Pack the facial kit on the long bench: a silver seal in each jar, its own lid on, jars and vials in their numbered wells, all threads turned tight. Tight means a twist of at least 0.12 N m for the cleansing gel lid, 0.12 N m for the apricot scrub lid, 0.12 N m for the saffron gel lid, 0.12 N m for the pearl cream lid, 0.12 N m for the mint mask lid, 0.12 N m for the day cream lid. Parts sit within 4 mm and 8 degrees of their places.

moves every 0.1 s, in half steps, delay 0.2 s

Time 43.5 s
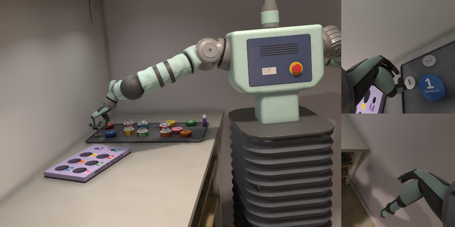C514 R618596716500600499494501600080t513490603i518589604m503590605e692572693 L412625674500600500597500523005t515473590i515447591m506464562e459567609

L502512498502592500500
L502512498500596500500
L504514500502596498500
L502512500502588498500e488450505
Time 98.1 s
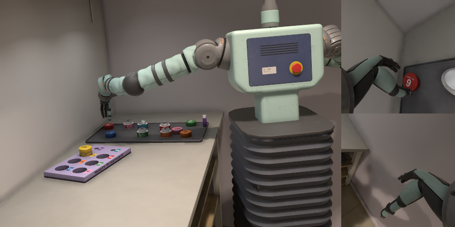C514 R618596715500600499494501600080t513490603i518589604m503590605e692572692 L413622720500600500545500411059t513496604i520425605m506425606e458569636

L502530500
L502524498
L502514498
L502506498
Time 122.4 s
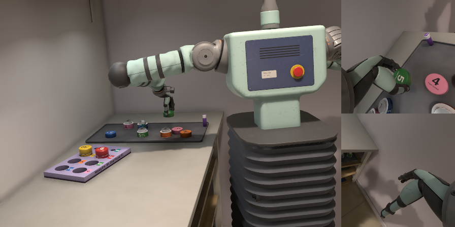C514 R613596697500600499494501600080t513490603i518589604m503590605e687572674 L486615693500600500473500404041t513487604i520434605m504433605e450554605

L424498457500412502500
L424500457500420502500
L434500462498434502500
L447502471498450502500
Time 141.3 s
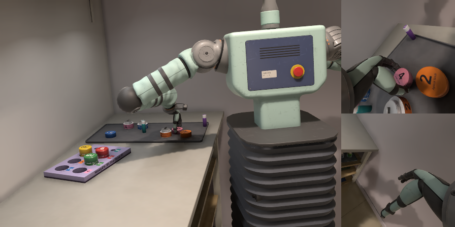C514 R613596697500600499494501600080t513490603i518589604m503590605e687573674 L496632681500600500478500403045t513490604i520432605m505432605e457575594

Lt502477496i499511499m500509498
Lt503463489i499519497m500516496
Lt504461486i498521495m500518494
L502490498t504461486i498523495m500520494
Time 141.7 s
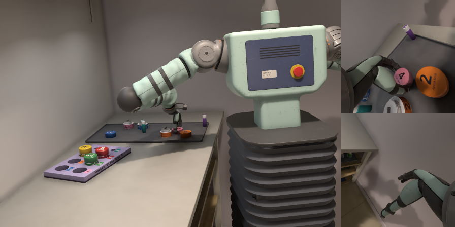C514 R613596697500600499494501600080t513490603i518589604m503590605e687573674 L496632681500600500478500403042t513488604i520432605m505433605e457575594

L500480500500498500500
L494460503500486500500t504461485
L485442507500470500500
L464440519500454500500
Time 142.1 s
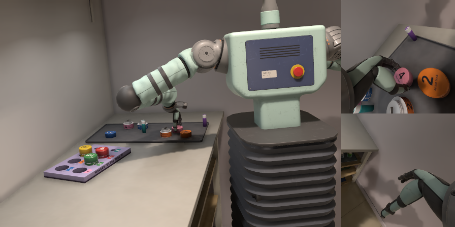C514 R613596697500600499494501600080t513490603i518589604m503590605e687573674 L496629681500600500480500402041t513487605i521433605m505434605e456574594

L445448531500442500500
L431462540502432502500
L422474545502426502500
L420484545500422500500
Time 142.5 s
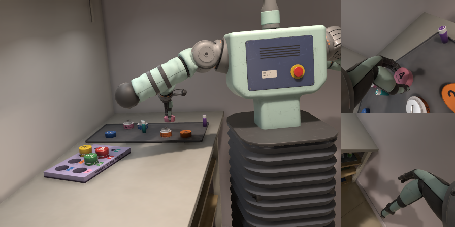C514 R613596697500600500494500600080t513490603i518589604m503590605e687573674 L486617686500600499517499401041t513487605i521433605m505434605e455572597

L420490545500420502500
L420494545500420502500
L420496545500420502500
L420496545500420502500
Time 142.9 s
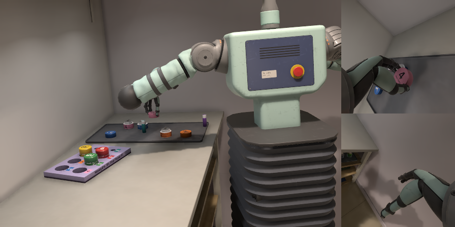C514 R613596697500600499494501600080t513490603i518589604m503590605e687573674 L468615697501600500570499428041t513487605i521433605m505434605e456576609

L420496547500422502500
L422498545500430502500
L428498543500440504500
L443500533500454504500
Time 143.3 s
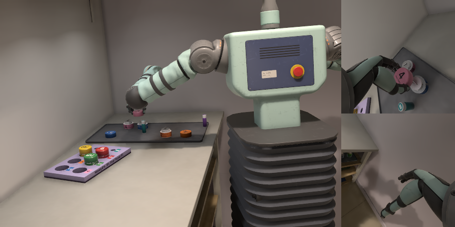C514 R613596697500600500494500600080t513490603i518589604m503590605e687572674 L450615708501600500598499480041t513487605i521433605m505434605e461581627

L458502524500468502500
L477502512500484502500
L492500503500494502500
hold
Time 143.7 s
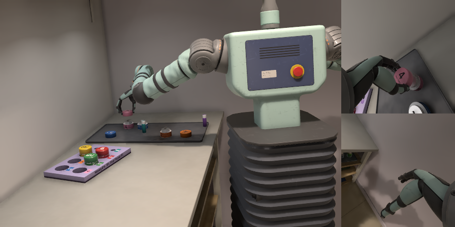C514 R613596697500600499494501600080t513490603i518589604m503590605e687572674 L438615715501600500599500511041t513487605i521433605m505434605e466580642

hold
hold
L504504498
L506510497
L506520495
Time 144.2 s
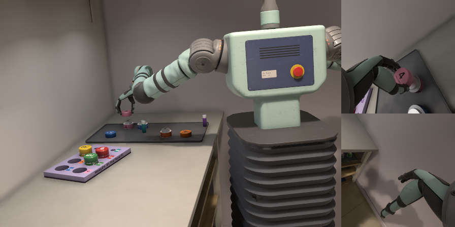C514 R613596697500600500494501600080t513490603i518589604m503590605e687572674 L438616715500600500599500512041t513487605i521433605m505434605e467579643

L504528496
L502528498
L500522498
L502514498
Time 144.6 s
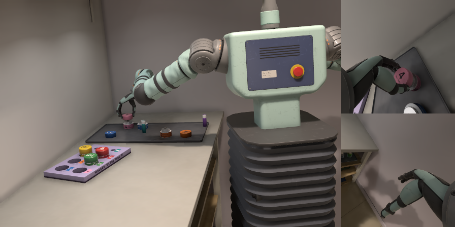C514 R613596697500600499494501600080t513490603i518589604m503590605e687572674 L438621715500600499599500512041t513487605i521433605m505434605e467581643

L502506498
Lt506461485
hold
hold
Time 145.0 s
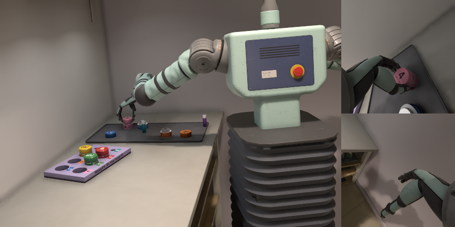C514 R614596697500600500494500600080t513490603i518589604m503590605e687572674 L438625715500600500599500512041t513486605i521433605m505434605e468582643

hold
L502504498
L502508498
L502510498500510500500
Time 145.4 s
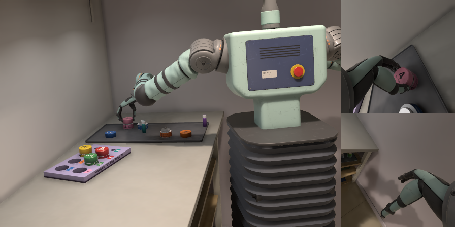C514 R614596697500600499494501600080t513490603i518589604m503590605e687572674 L438625715500600500599500512041t513487605i521433605m505434605e468582643

L502512498500524500500
L500512498500550498500
L500512498500576498500
L500512498500592498500
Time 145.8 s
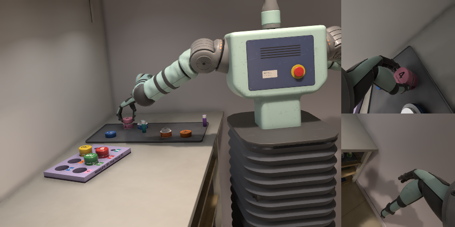C514 R614596697500600500494500600080t513490603i518589604m503590605e687573674 L438625715499600500600501499041t514486605i521433605m505434605e467582640

L500512498498598498500
L500512498498600498500
L502512498498602498500
L502514496500602498500t503461485i497524494
